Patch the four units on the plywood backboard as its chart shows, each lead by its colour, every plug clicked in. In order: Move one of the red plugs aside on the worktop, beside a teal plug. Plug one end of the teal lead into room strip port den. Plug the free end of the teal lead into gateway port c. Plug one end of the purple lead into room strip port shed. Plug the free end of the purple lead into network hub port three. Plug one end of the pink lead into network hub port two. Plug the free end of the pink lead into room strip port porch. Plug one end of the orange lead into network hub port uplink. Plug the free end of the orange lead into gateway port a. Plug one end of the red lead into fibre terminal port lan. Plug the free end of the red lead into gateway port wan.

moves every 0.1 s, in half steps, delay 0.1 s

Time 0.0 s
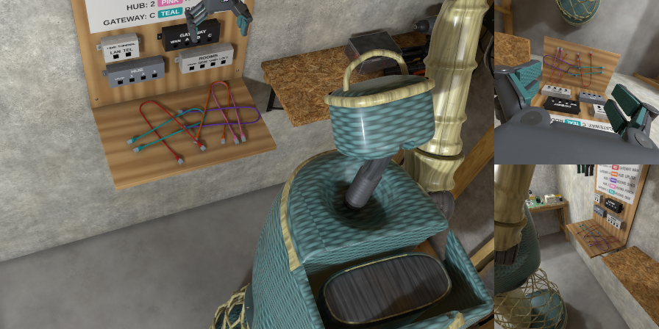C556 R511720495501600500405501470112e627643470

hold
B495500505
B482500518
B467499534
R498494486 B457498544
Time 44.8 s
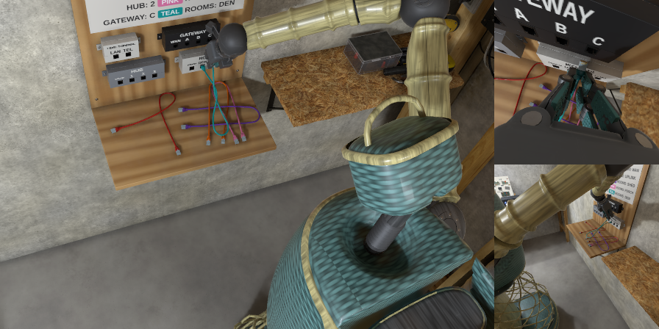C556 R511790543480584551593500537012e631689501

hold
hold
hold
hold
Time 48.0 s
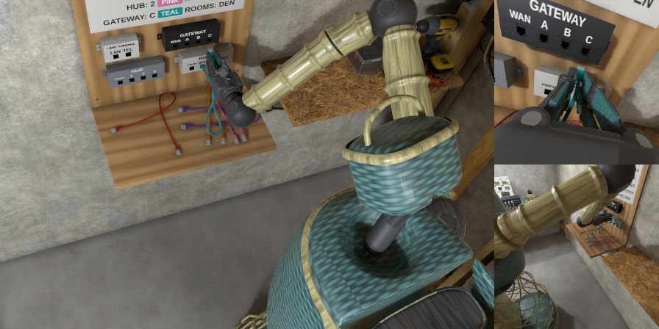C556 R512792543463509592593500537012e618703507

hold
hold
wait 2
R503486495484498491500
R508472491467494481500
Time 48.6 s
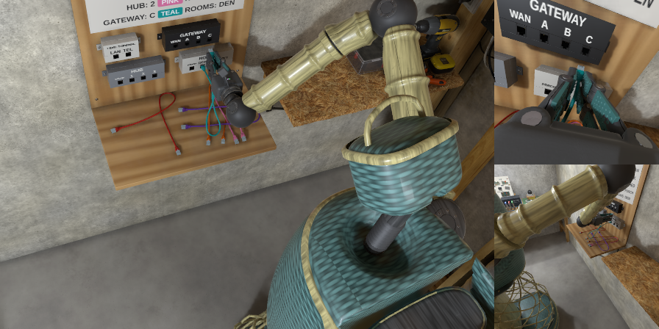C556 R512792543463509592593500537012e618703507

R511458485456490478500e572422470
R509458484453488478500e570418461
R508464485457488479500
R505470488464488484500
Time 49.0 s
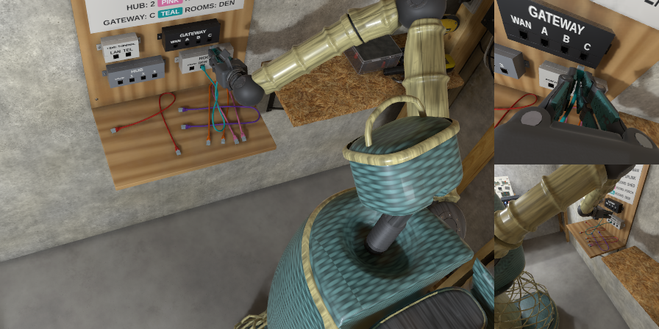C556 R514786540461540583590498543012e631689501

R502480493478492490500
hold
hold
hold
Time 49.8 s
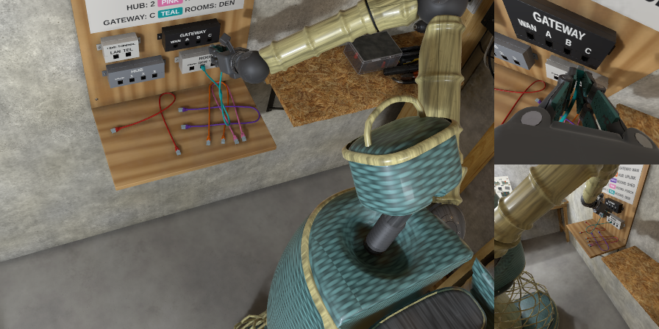C556 R514781539461557572588499548012e637682497

R492500521
R495498515
R495500510
R497498505
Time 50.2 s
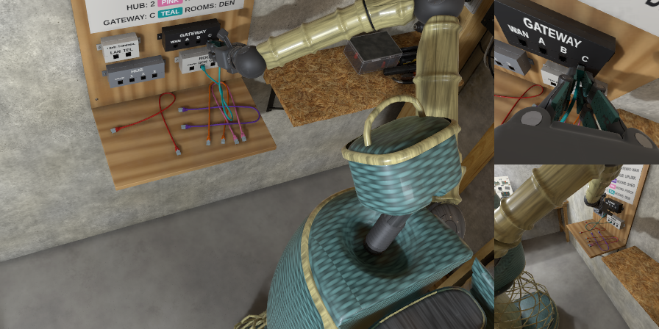C556 R512782544460556573588500548012e636683498

hold
R497494505
R497492505
R500494506
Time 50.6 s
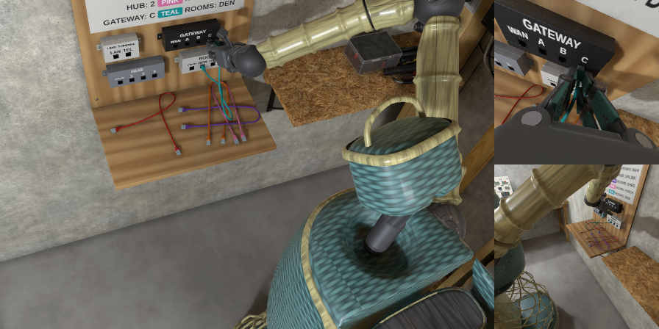C556 R512781544460556572588500548012e636683498

R501496507
R504496510
R504498510
R501500510507506505500
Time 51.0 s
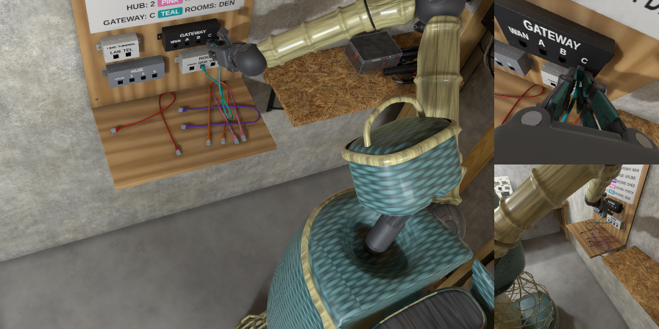C556 R512781544460557572587500549012e637683498

R498504510511512506500
R494504508512514505500
R493504504512514505500
R494504503510510505500
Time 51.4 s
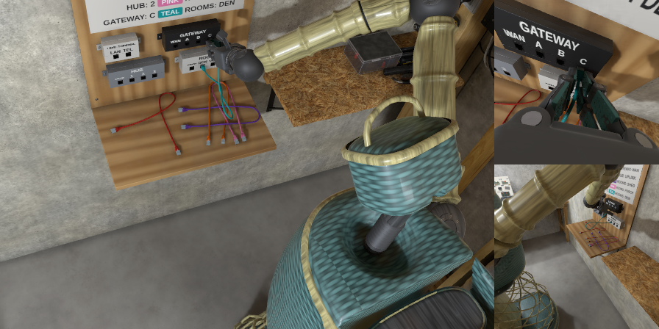C556 R512782545462551578590499544012e633685499

R496502504505506503500
hold
hold
hold
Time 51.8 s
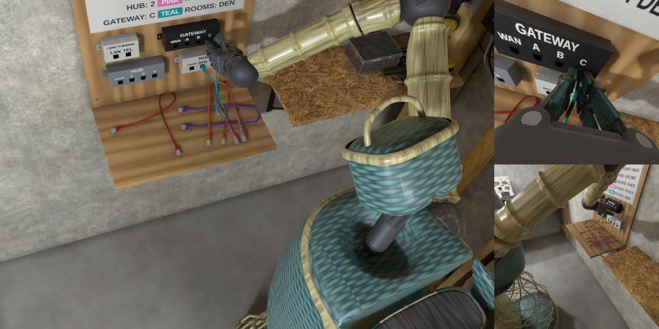C556 R511782546465546582592499539012e630687500

R498502504505502503500
R495502510508504503500
R494502511
R495500510499500499500
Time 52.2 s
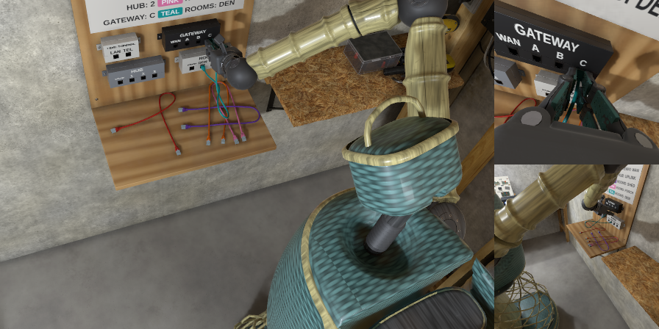C556 R511782547466543583592499538012e628688500

hold
R497500508497500500500
R499500501
R503500495
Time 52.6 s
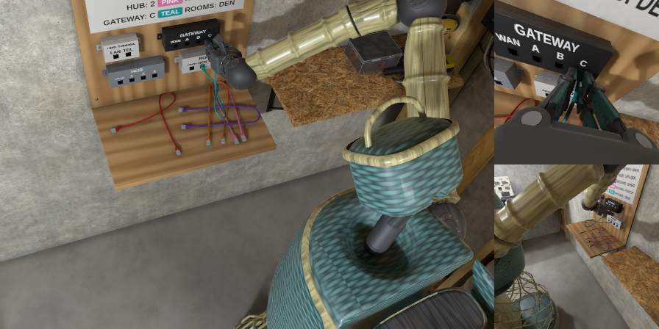C556 R510782547466543584593499538012e628688500

R502500493
R502500493
hold
hold
R502500493500500500511
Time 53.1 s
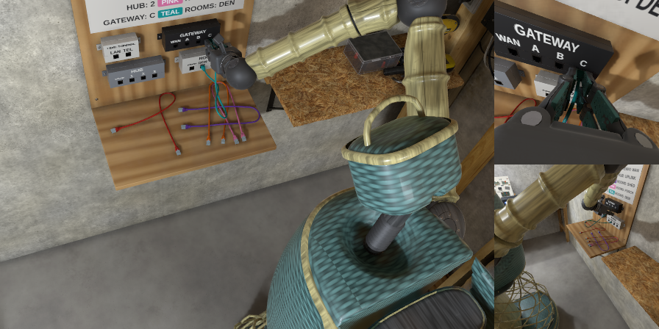C556 R510782547466543584593499538012e628687500

hold
hold
hold
R502500496
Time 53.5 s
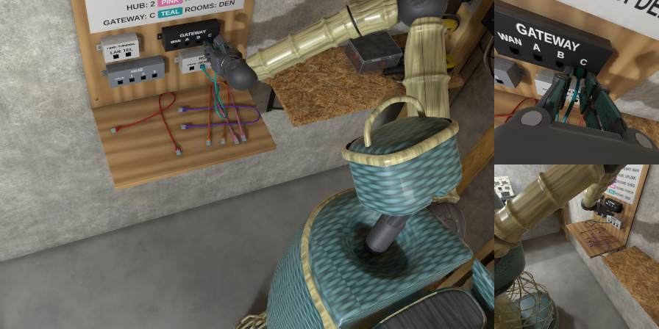C556 R511782546466543584593499538023e628687500

R505496490
R505486485
R505476482e504478486
R507470478
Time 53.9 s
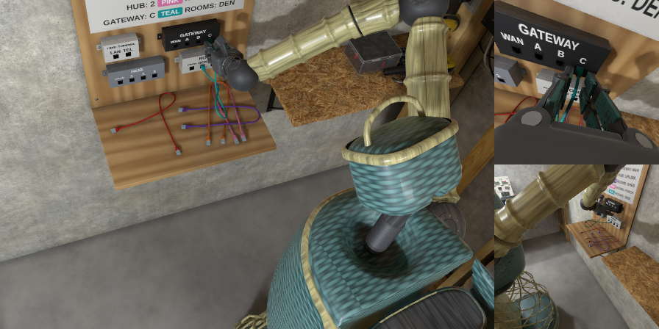C556 R511782545466543584593499538023e629686500

R510468472
R515470465
R518476457
R518486451
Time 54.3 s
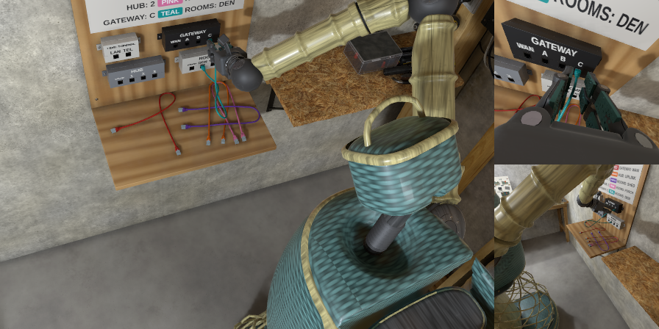C556 R514775538466543583593499538023e632681496

R518496451
R513502464
hold
R501500499
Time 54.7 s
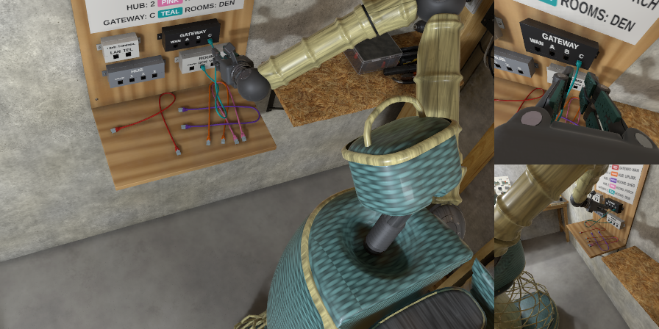C556 R518773528466543584593499538023e634678494

hold
hold
R510494475492500497500
R520488447483500493500
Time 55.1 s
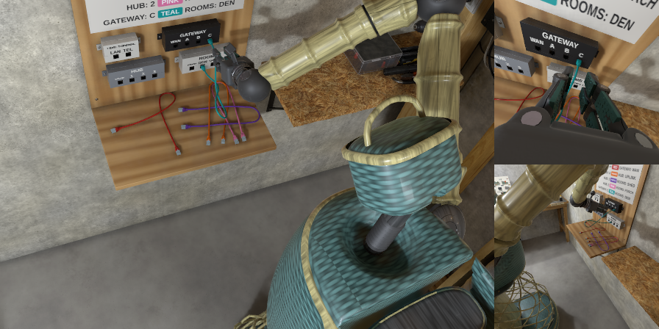C556 R518773528466543584593499538023e634678494

R530480422478500490500
R533478411474498486500
R523482421470490473500
R506488441468480459500
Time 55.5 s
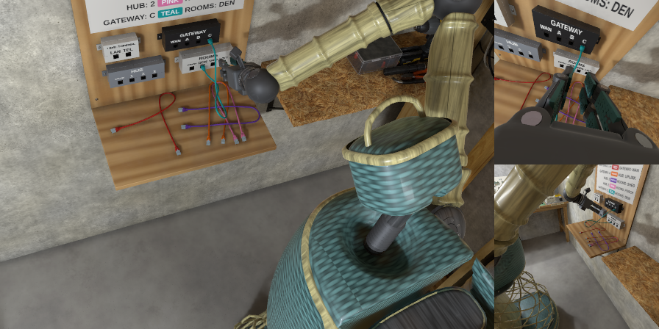C556 R524770513469558576592499538023e640671489

R484498479474470450500
R465508512480462448500
R457516533482456449500
R455518543483454454500
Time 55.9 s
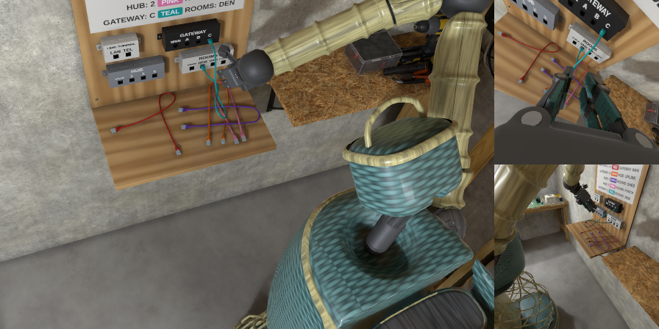C556 R521769507480579557578478558023e638665484

R455520546483450457500
R452522545481448458500e451560544
R451534547481446461500
R452548548478444463500
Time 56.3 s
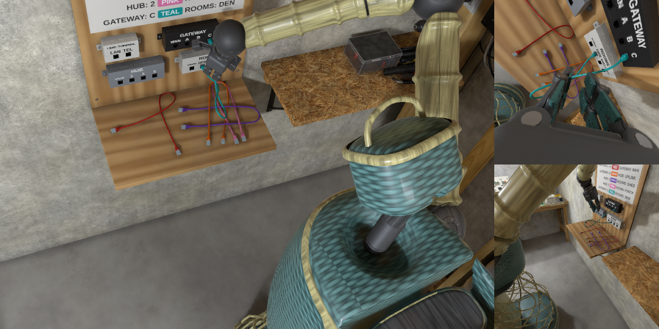C556 R512773517491592539542468585023e628675491

R458564543478448469500
R464578535480456475500
R473588524485468484500
R482592516491478490500
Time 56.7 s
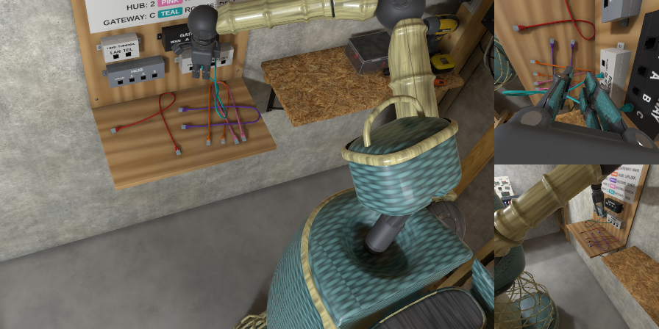C556 R502787527503598521500479598023e615692501

R490596509493486493500
R493598507493490495500
R493598507495492497500
R494596505495492497500
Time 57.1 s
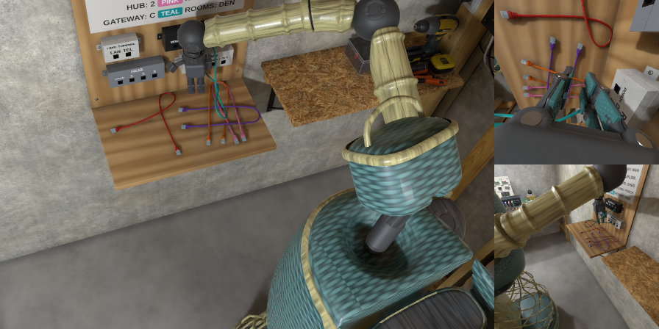C556 R499808529507599514487487598023e607707506

R496582504496492498500
R496566504496494498500
R497538503
hold
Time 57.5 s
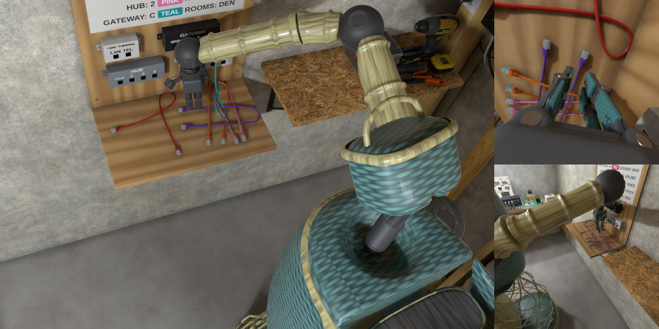C556 R498826531508599510481491598023e602718509

hold
hold
hold
R491512502500504500500
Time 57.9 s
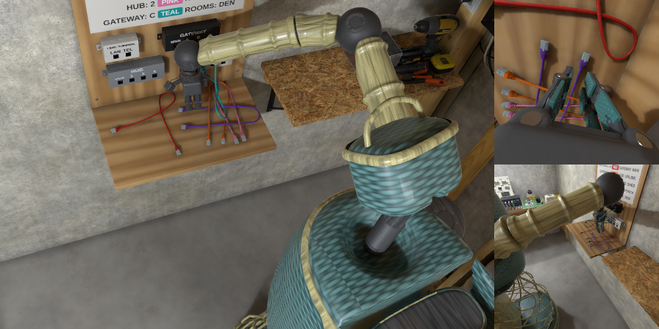C556 R498828531508599510481491598023e601719509

R484524503500508500500
R486528502500508500500
R493524501
R501522501500502500500
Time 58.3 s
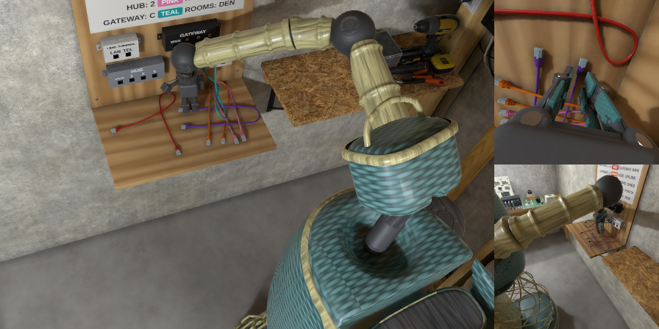C556 R496831531509599510485492598023e598723509

R503520503
R501512501
R500504500
R500504500501500499477
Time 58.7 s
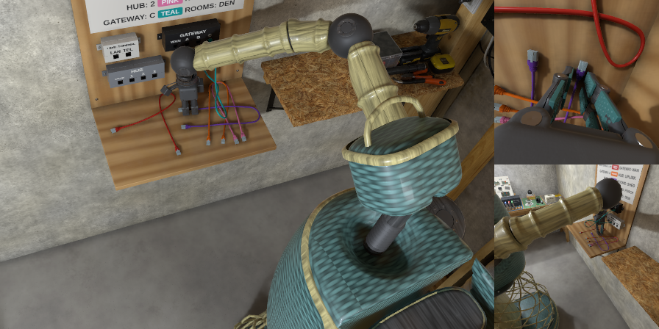C556 R496836532509599509486492599023e597725509

hold
hold
hold
hold
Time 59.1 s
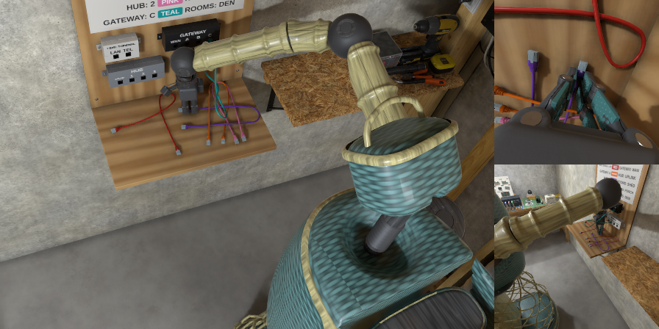C556 R496836531509599510486492599012e597725509

hold
Re505514506
R500504500e519536515
Re526552520
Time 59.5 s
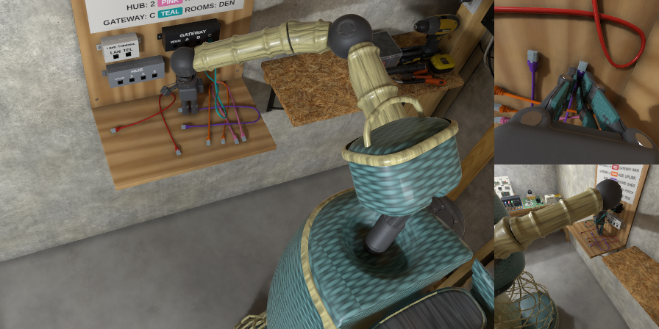C556 R496836531509599510486491599012e598726510

Re526560520
Re524566518
Re525564516
R500504500e519562512
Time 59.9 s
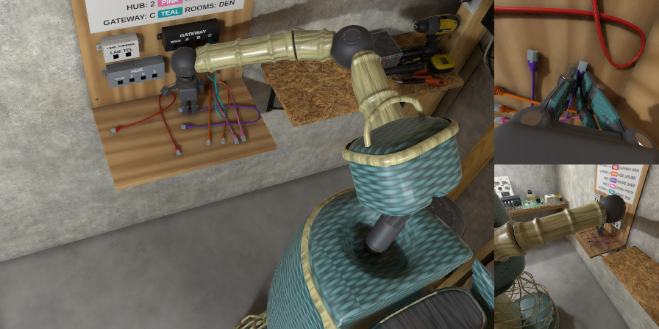C556 R496836531509599510486491599012e603738514

Re521570511
Re518570508
R501504501e514558506
Re507536505
